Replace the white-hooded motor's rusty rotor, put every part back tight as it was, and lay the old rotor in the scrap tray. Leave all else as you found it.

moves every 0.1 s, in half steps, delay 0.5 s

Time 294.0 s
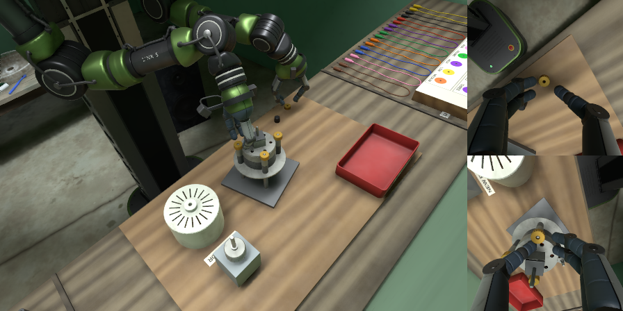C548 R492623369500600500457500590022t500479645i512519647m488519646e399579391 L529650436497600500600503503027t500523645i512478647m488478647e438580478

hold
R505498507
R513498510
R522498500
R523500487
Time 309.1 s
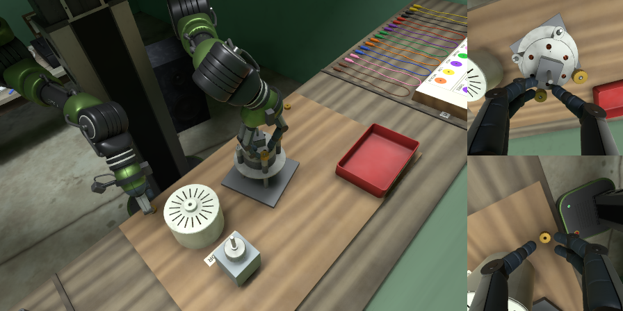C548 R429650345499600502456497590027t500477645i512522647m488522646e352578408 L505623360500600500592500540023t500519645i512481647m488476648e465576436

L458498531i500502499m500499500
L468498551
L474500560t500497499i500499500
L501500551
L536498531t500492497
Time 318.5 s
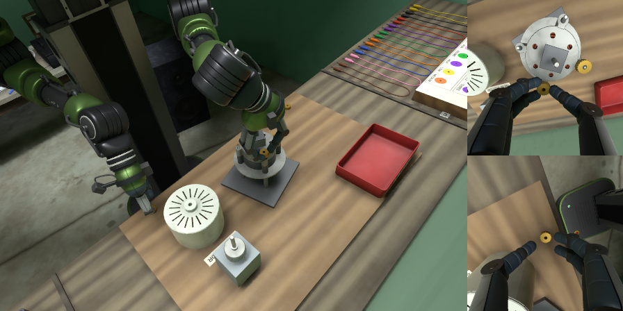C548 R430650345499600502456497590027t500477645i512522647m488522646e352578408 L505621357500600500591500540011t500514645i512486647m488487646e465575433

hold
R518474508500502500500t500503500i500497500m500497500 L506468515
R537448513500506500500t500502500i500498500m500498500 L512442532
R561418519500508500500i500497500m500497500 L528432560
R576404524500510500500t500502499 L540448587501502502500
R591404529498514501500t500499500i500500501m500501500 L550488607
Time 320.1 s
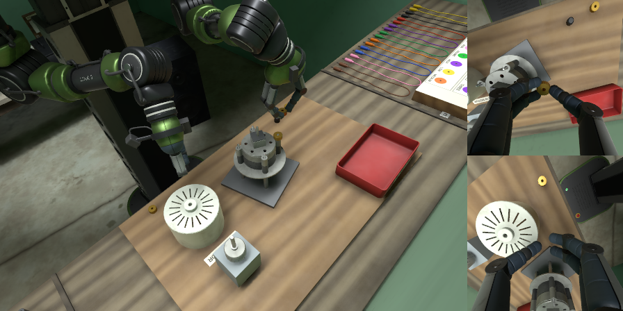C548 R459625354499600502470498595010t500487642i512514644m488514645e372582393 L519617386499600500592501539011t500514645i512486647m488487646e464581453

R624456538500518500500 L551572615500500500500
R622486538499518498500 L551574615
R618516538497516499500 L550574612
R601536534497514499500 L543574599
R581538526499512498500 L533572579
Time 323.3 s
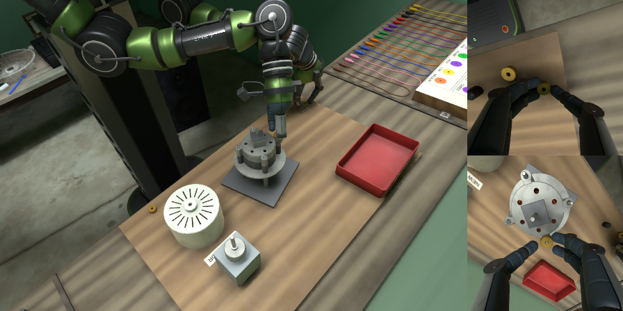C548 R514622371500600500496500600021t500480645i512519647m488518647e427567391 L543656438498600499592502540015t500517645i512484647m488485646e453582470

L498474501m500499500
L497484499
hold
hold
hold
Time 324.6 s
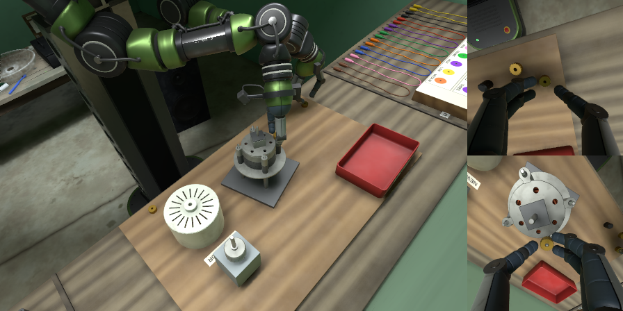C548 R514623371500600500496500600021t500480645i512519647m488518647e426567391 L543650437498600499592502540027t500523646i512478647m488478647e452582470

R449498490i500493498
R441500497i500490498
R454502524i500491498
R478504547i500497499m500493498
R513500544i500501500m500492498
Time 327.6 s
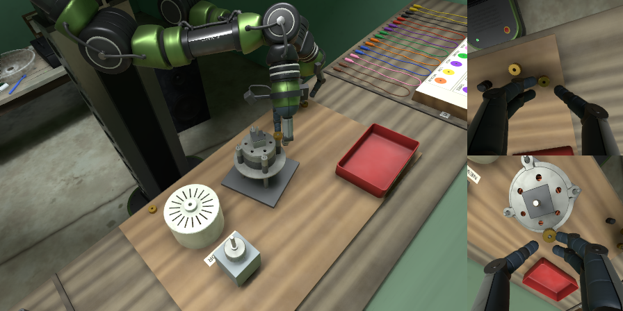C548 R516623369500600500496500600024t500481645i512526648m488519647e429566390 L543650438498600499592503540027t500523646i512478647m488478647e452582470

R552498512i500501500m500499500
R560498505t500502500m500501501
R542498481t500506499
R511498457t500507499
R477498453t500503499
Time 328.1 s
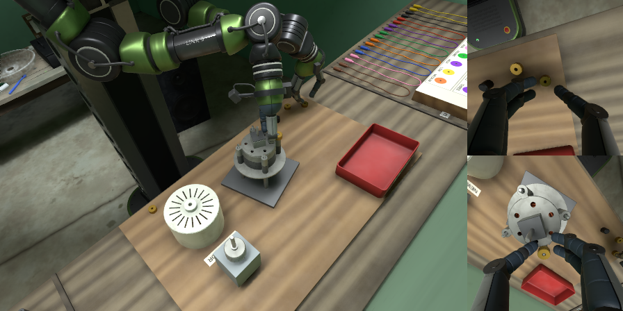C548 R510623373500600500496500600021t500480645i512518646m488519646e423570392 L543649437498600499592502539027t500523646i512478647m488478647e452582470

R453498467t500501500
R438498483t500499500
R436500495i500492499
R456500524i500493499
R482500548i500497500m500492498
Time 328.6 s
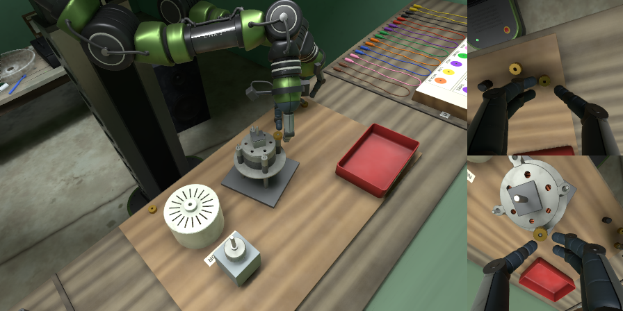C548 R518623372499600500496500600022t500480646i512519646m488519647e431564391 L543650437498600499592503540027t500523646i512478647m488478647e452582470

R516498545i500499500m500491498
R537500529i500501500m500497499
R552498512
R560498505m500501500
R542498481t500506499
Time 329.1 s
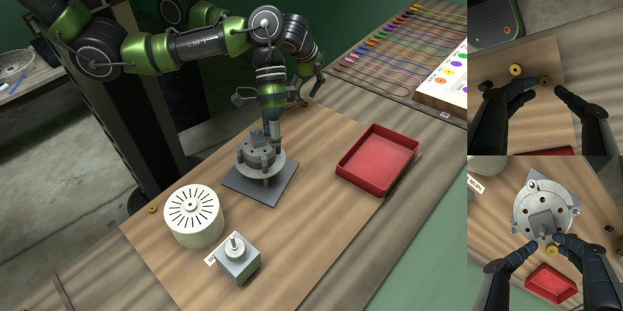C548 R509623369500600500496500600025t500480645i512519647m488525648e422570390 L543650438498600499592502540027t500523646i512478647m488478647e452582470

R511498457t500507498
R477496453t500503499
R453498467t500501500
R438498483t500499500
R436500495i500492498
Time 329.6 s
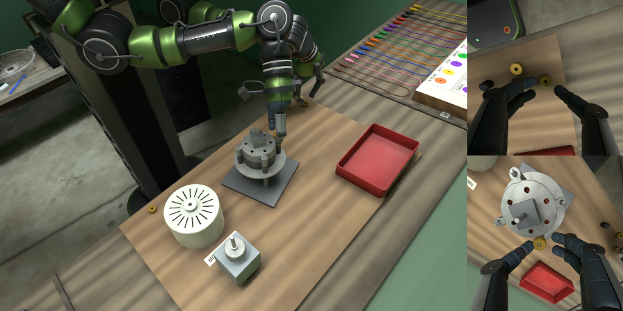C548 R515623374500600500497500600027t500474647i512519647m488518646e429566392 L543649437498600499592502539027t500523646i512478647m488478647e452582470

R456500524t500499500i500493498
R482500548i500497499m500492498
R516498545i500500501m500492498
R537500529i500501501m500497500
R552498512m500499500
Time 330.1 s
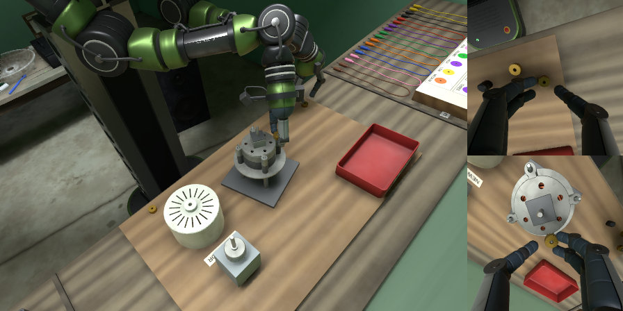C548 R514623369500600500496500600025t500481645i512524648m488521647e426568390 L543650438498600499592502540027t500523646i512478647m488478647e451582470

R560498505t500502500m500501501
R542498481t500506499m500501500
R511498457t500508499
R477498453t500503500
R453498467t500501500
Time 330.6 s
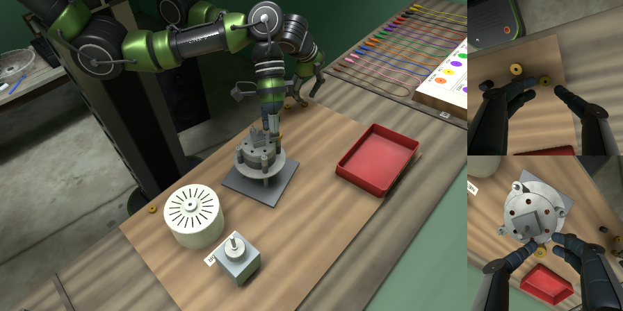C548 R511623374500600500496500600024t500478646i512519647m488518646e424569392 L543649437498600499592502539027t500523646i512478647m488478647e452582470

R438498483t500499500i500497499
R434500496i500492498
R456500524i500493498
R482500548i500498499m500492498
R516498545m500492498
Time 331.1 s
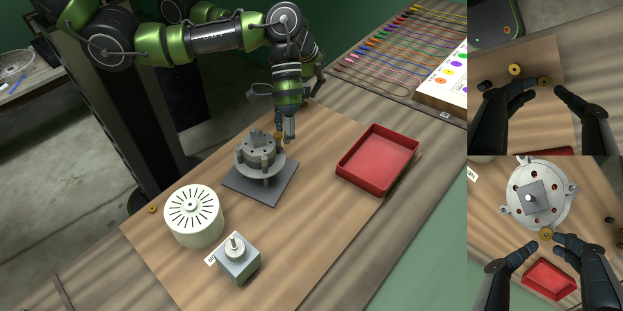C548 R518623370500600500496500600022t500481645i512522648m488519647e430565390 L543650438498600499592503540027t500523646i512478647m488478647e452582470

R539498528i500501500m500497499
R554498511m500499500
R558496505m500501501
R528498494
R488498479t500507498
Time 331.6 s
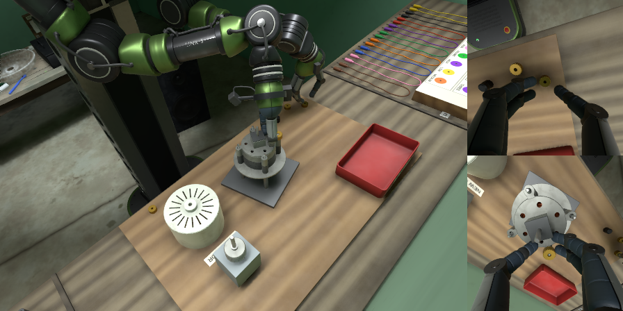C548 R509623371500600500496500600022t500480646i512518646m488521647e422570391 L543649437498600499592502540027t500523646i512478647m488478647e452582470

R468498474t500503499
Rt500501500
R483498489
Rt500499500
hold
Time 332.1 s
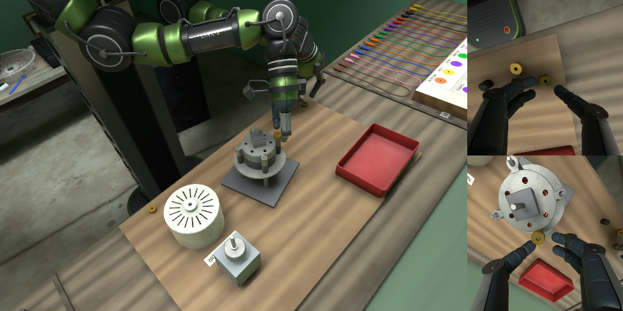C548 R517623374500600500496500600024t500478646i512519646m488519647e430565392 L543650437498600499592502540027t500523646i512478647m488478647e452582470

hold
hold
hold
R506498504
R514498503
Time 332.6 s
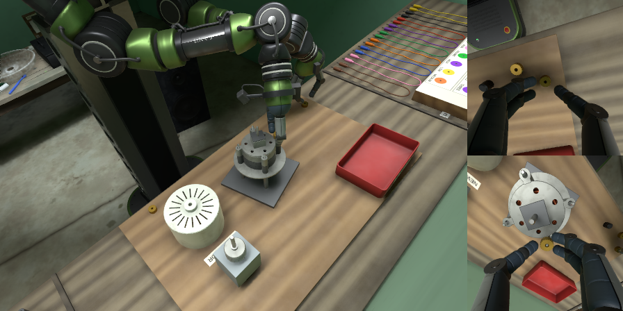C548 R513623371500600500496500600021t500480645i512519646m488519647e426567391 L543649437498600499592502540027t500523646i512478647m488478647e452582470

R521498492
R517498478
R495498476
R469498482
R446500489i500493499
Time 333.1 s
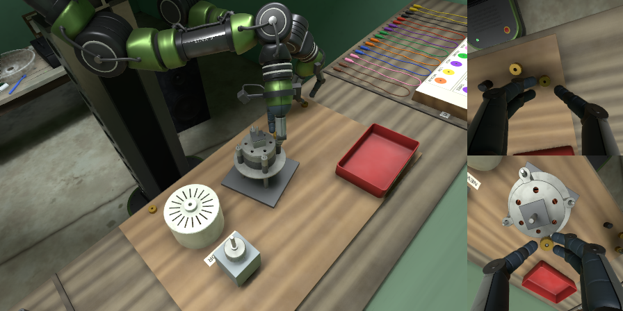C548 R514623371500600500496500600022t500480645i512519646m488519647e427567391 L543650437498600499592502540027t500523646i512478647m488478647e452582470

R438500496i500490498
R454500524i500491498
R480500548i500497499m500492497
R514498546i500501500m500491497
R537500529m500497499
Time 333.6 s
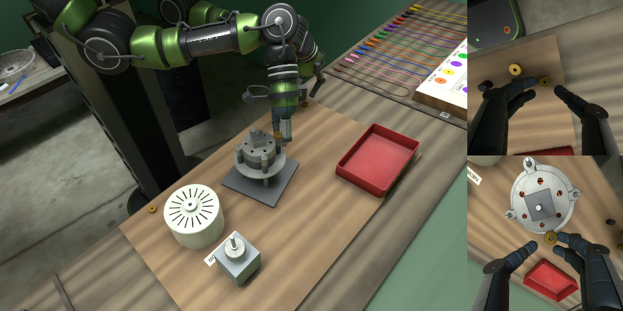C548 R516623369500600500496500600026t500480645i512526648m488519647e428566390 L543650438498600499592503540027t500523646i512478647m488478647e452582470

R554498511m500500501
R562498504t500502500m500501501
R544498481t500507499
R511498457t500508499
R476496454t500503500
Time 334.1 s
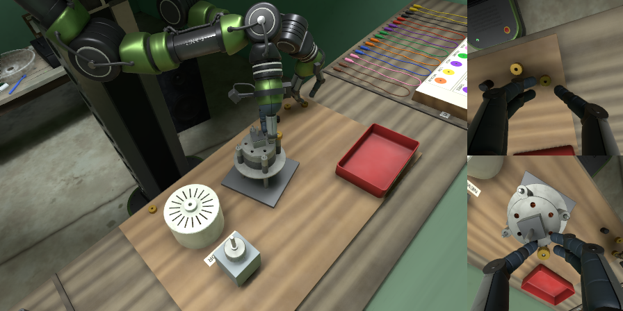C548 R509623373500600500496500600021t500480645i512517646m488519646e422570392 L543649437498600499592502539027t500523646i512478647m488478647e452582470

R451498468t500500499
R438498483t500499500i500498500
R436500495t500499500i500493499
R456500524i500494498
R482500548i500498499m500492498
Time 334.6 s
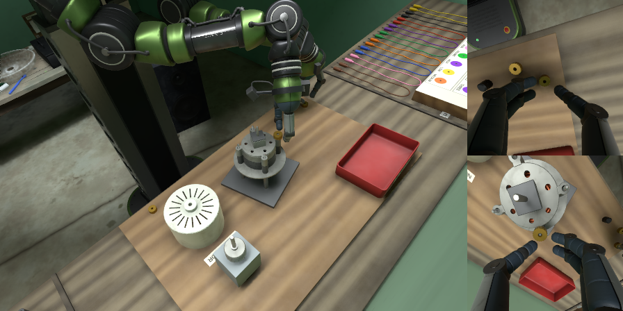C548 R518623372499600500496500600021t500480646i512518646m488519647e431564391 L543650437498600499592503540027t500523646i512478647m488478647e452582470

R516498545m500492498
R539500528m500498499
R554498511i500501501
R558498505m500501500
R525498492
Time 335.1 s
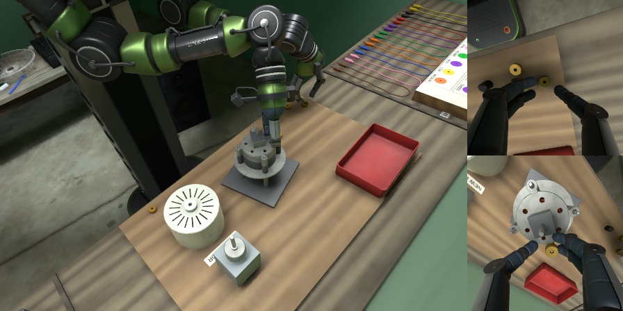C548 R509623369500600500496500600025t500480645i512519647m488525648e422570390 L543650438498600499592502540027t500523646i512478647m488478647e452582470

R485498478t500507498
R468498474t500503499
R471498481t500501500
hold
Rt500499500
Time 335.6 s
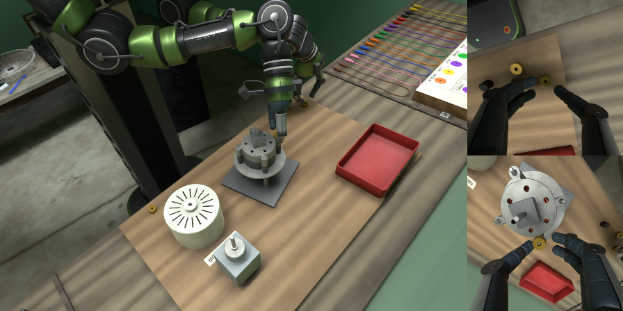C548 R516623374500600500497500600027t500475647i512519647m488518646e429566392 L543650437498600499592502539027t500523646i512478647m488478647e452582470

hold
hold
R498498501
hold
Rt500504500i500494499m500496500
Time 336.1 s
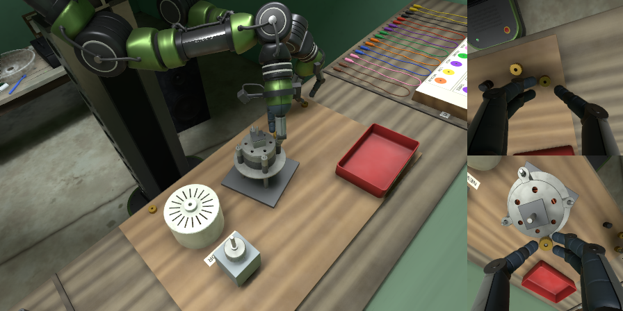C548 R513623371500600500496500600021t500481645i512519647m488519646e426568391 L543649437498600499592502540027t500523646i512478647m488478647e451582470

hold
Rt500504500m500496500
Rt500504500i500495500m500496500
Rt500504500i500501500m500501500
Rt500502499i500499499m500499499
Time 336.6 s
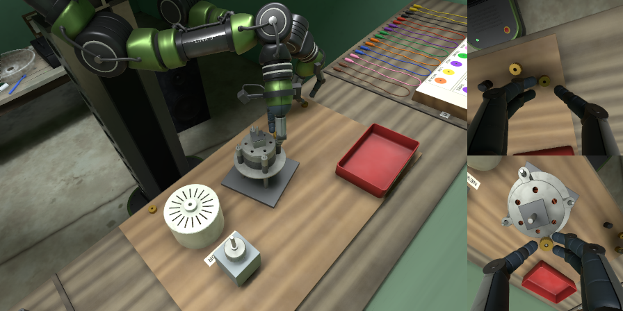C548 R514623371500600500496500600022t500480645i512519647m488519646e426568391 L543650437498600499592502540027t500523646i512478647m488478647e452582470

Rt500505497i500496498m500496498
Rt500508496i500493497m500492497
R498496501i500493498
R498494501
R498492501
R498490501
R498490501
R498488501
R496482501
R496470500
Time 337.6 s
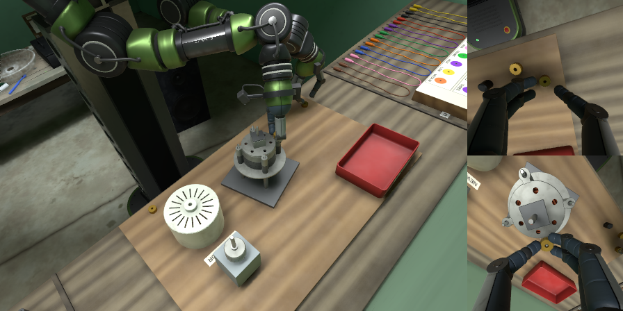C548 R514623371500600500496500600011t500485644i512513646m488515646e426568391 L543650437498600499592502540027t500523646i512478647m488478647e452582470

R497466499
R497472499
hold
hold
hold
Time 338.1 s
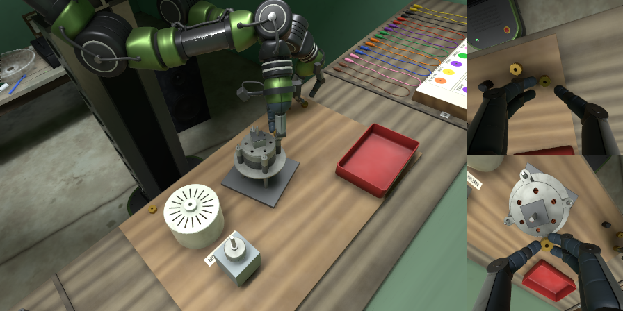C548 R514621371500600500496500600011t500486644i512513646m488515646e426567391 L543650437498600499592502540027t500523646i512478647m488478647e452582470

hold
hold
hold
hold
R498498501
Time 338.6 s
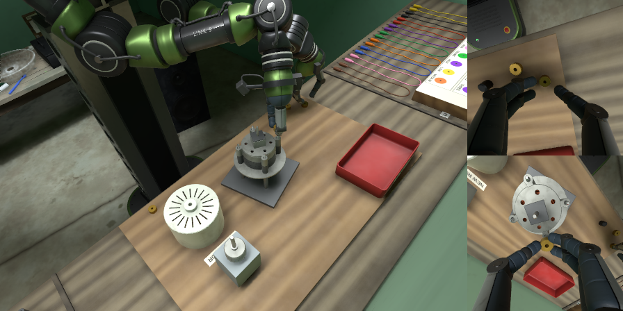C548 R514617371500600500496500600011t500486644i512513646m488515646e427567391 L543650437498600499592502540027t500523646i512478647m488478647e452582470

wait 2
R488468496 L483480479500502500500t500508500i500492500m500492500
R472440489 L469462452500504500500t500509500i500491500m500491500
R441430476 L452442426500506500500
R412442461 L442432411500506500500
R386468450 L436426402500506500500
R375492443 L435422399500506500500
R371518443 L434422397500508500500
R371536445 L434422397500508500500
R373548444 L434420397500508500500
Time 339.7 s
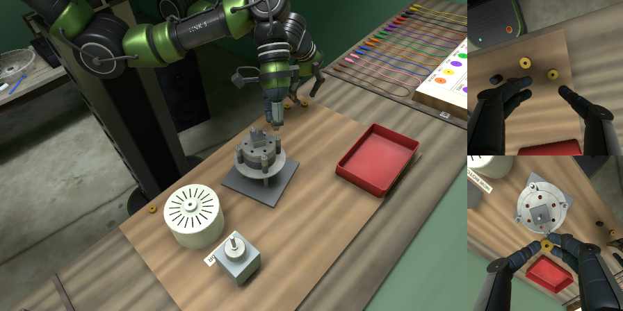C548 R511610370500600500496500600011t500486644i512513646m488515646e424569390 L540645432498600499592502538043t500531646i512471647m488471647e451582471

R374552446502500499500 L434420397500508500500
R374554446 L435420399500508500500
R374554446t500506498i500493497 L434422397500508500500
R374554446 L434422397500508500500
R374554446 L434424397500506500500
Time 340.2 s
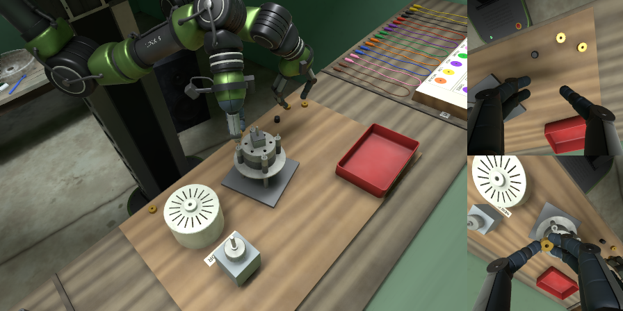C548 R488609359500600500496500600011t500486644i512513646m488515646e405578388 L528631412499600500594501534045t500532646i512469647m488469647e454582470

R376554445501500502500 L431434394500508500500
R376556447 L431450394500508500500
R382566449 L440480405
R390578455 L451504423500506500500
R403594460 L467512453
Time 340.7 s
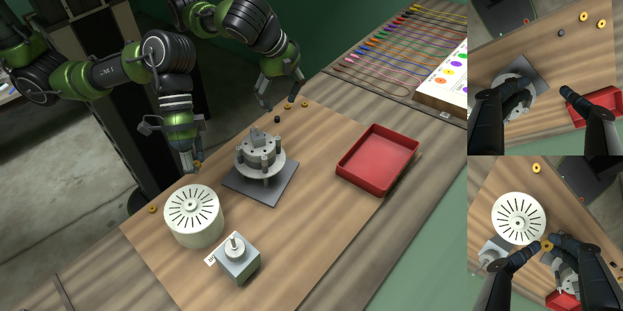C548 R464620348501600502496498600011t500485644i512513646m488515646e382582390 L516615392500600500596500529045t500532646i512469647m488469647e460582460

R416606466 L482508475498502501500
R434606474 L493504492
R450600483
R470578490
R483556496
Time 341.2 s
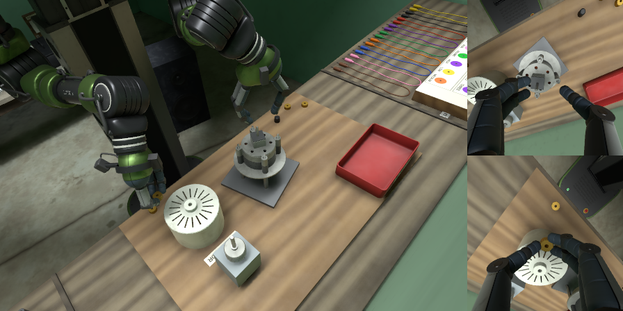C548 R440632337500600503496497600011t500485644i512513646m488514646e366582398 L504607372500600501597500524045t500532646i512469647m488469647e462579445

R493532498
hold
hold
hold
hold
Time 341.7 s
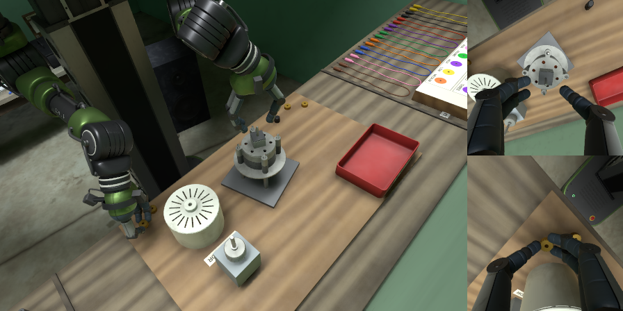C548 R428652331500600502496498600011t500485644i512513646m488514646e363581403 L501609368500600500597500523045t500532646i512469647m488469647e462579443

hold
hold
R501498504 L501500504
hold
hold
hold
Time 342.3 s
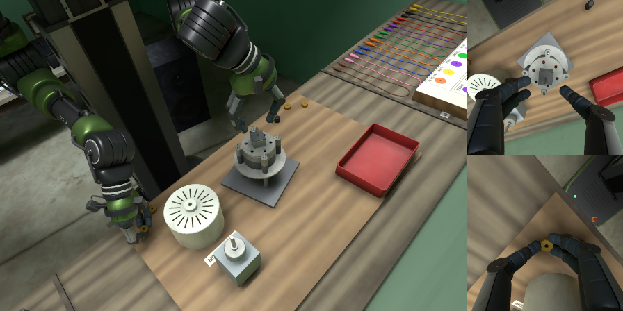C548 R427656331500600502496498600011t500485644i512513646m488514646e363581403 L501609368500600500597500523045t500532646i512469647m488469647e462579444

hold
Rt500503499i500497499m500497499 L499516503
Rt500501500i500499500m500499500 L499532503
Rt500499500i500502500m500502500 L499546503
Rt500497500i500503500m500503500 L499550503
Rt500496500i500504500m500504500 L499550503
R501496502t500495500i500506500m500505500 L499546503
R501484502t500496500i500506500 L499540503
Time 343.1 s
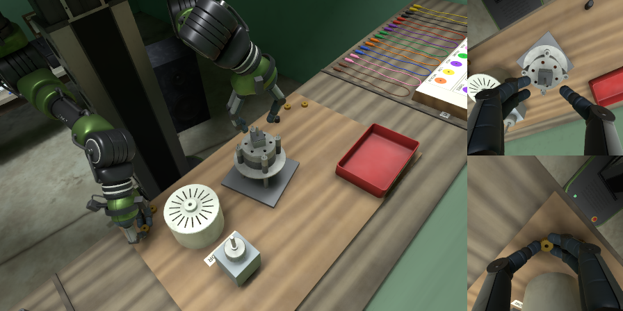C548 R427656331500600502496498600011t500485644i512513646m488514646e363581403 L502609369500600500597500523045t500532646i512469647m488469647e462579444

R501472502t500497500 L501530502
R499464503i500503501
R499464503t500498501 L501508502
hold
Rm500501500
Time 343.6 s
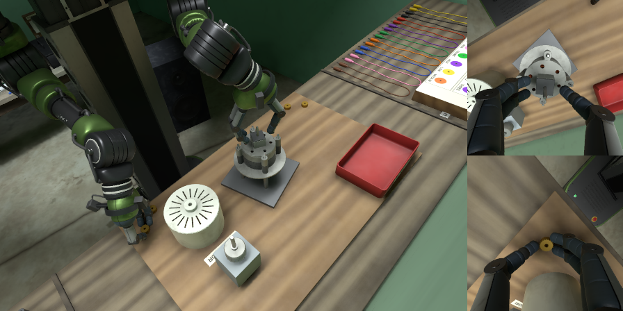C548 R427656331500600502496498600020t500481645i512517646m488519646e363581403 L502619369500600500597500523045t500532646i512469647m488469647e462579446

R498494501
hold
hold
hold
Lt500495500i500505500m500504500
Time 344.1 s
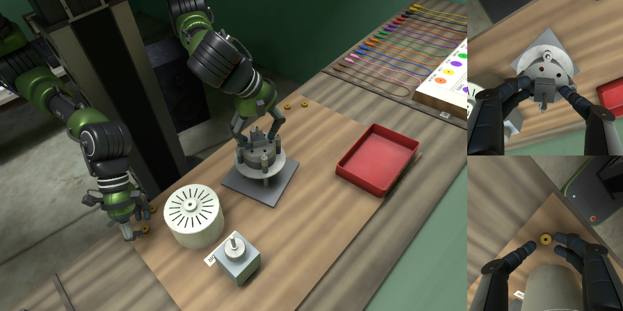C548 R427651331500600502496498600028t500477645i512522647m488521646e362581403 L502623369500600500597500523045t500532646i512469647m488469647e462580447

Lt500487500i500513500m500512500
Lt500487500m500512500
Lt500495500i500508500m500508500
Lt500494497i500505498m500504498
Lt500484493i500512495m500511496
Lt500475488i500519492m500517493
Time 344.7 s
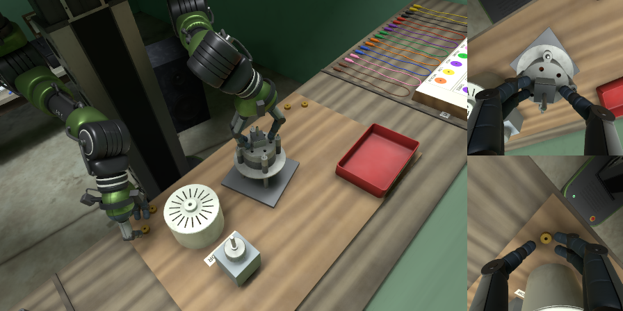C548 R427650331500600502496498600029t500476646i512522647m488522646e362581404 L502623369500600500597500523044t500531646i512470647m488470647e462580447

Lt500475488i500520492m500518493
Lt500475489i500521492m500520493
L499492503
L498484501
L498470501
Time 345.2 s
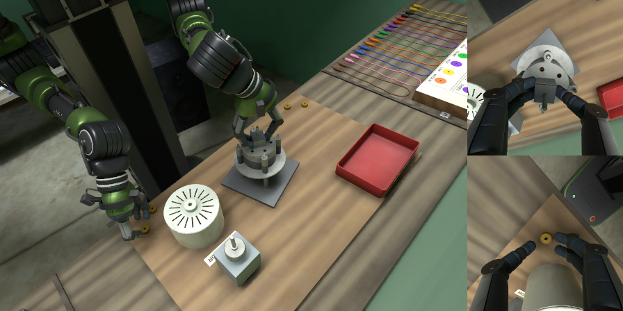C548 R427650331500600502496498600029t500476646i512522647m488522646e362581404 L502623369500600500597500523025t500521645i512479647m488479646e462580447

L498456501
L498448501499502498500
L499442503
L499442503
L499446503500500500500
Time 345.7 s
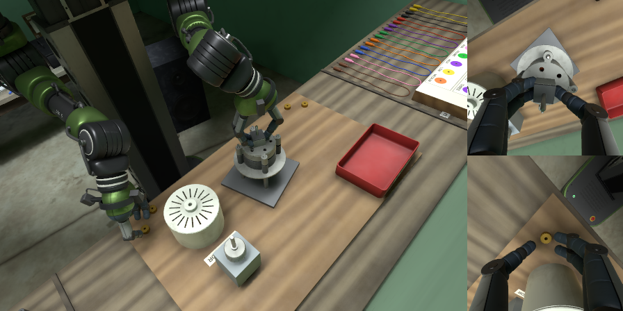C548 R427650331500600502496498600029t500476646i512522647m488522646e362581404 L502622369500600500597500523024t500520644i512479647m488479646e462580447

L499462503
hold
hold
hold
hold
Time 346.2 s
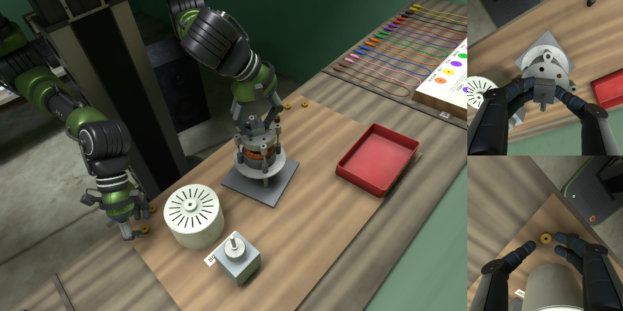C548 R427650331500600502496498600029t500476646i512522647m488522646e362581404 L502612369500600500597500523024t500520644i512479647m488479646e462579445

R518476512501500491500t500503500i500497500m500497501 L524494523
R537450522502500482500t500504499i500497499m500499500 L550494547
R557424531502500471500t500503500i500497500m500498500 L580496572499500503500
R568412538502500467500t500503499i500497499m500498499 L596502587
R577416543501500463500t500506498i500495499m500495499 L601518594
R580428546501498463500t500499500i500500501m500499500 L600540592499500503500
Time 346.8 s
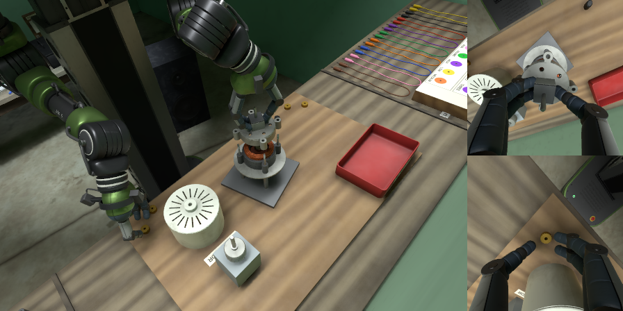C548 R427650331500600502496498600029t500476646i512522647m488522646e362581404 L502609369500600500597500523024t500520644i512479647m488479646e462579444

R588442550501498459500t500498501i500501501 L590566583
R595450551502498456500 L580588574
R598456554503498452500i500501500 L574602568500502500500
R601458555503498452500 L568608566
R602460557502498450500 L568610564t500477490m500520492
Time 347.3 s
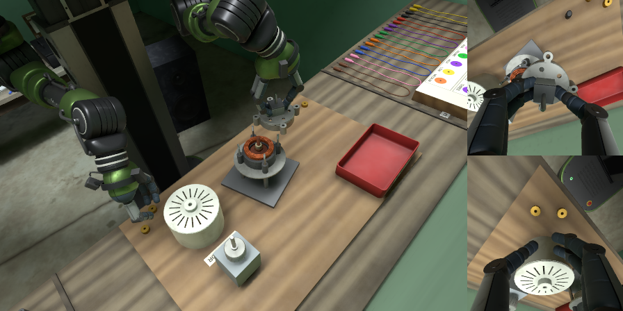C548 R438637336517599503496498600020t500481645i512518646m488519646e359580404 L516609381499600500597501523024t500520644i512479647m488479646e464580451

R604460558502498450500 L564612561498500501500
R604460558504498449500 L557608553
R603460556504498449500 L544598541
R601462555503498452500 L527576526
R596466553503498452500 L511554513
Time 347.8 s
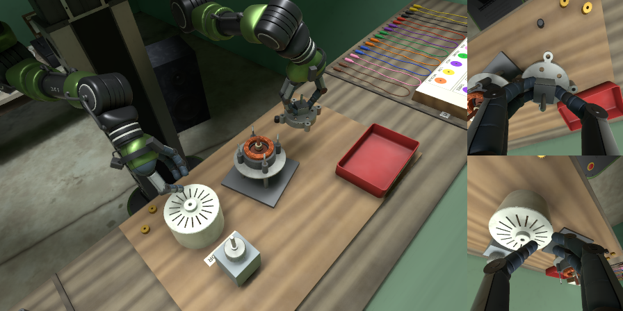C548 R457627346544590504494498600022t500480646i512519647m488519646e355580403 L532626396497600499597503522024t500520644i512479647m488479646e463582459

R595476551502498454500 L502530506
R592488550502498456500 L499514503
R585496547502498461500
R572500543501498465500
R548502531501498476500
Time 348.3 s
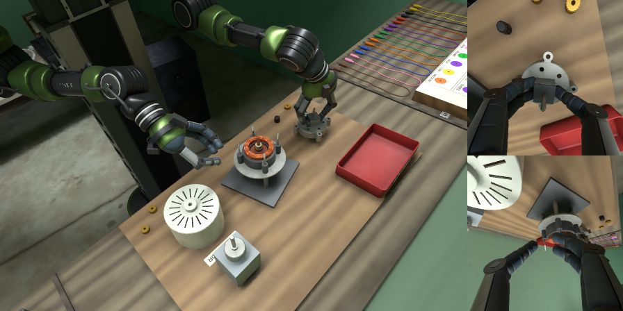C548 R478619357571570506493499600022t500480646i512519647m488519646e355580398 L543646405496600499597504522024t500520644i512479647m488479646e464582460

hold
hold
hold
hold
hold
